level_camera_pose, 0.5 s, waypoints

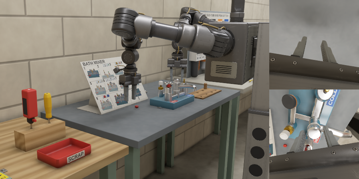R 246 335 1759, 0 100 0, 99 0 -16, 48. L -21 380 1493, -1 100 1, 71 0 70, 39. Base. Camera 1304, 0 22 98, 100 -1 0
R562584690500600500599500484048 L495595623499600501571500570039 B500500500

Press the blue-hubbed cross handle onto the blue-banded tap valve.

R557577695500600500596500472059 L500598652
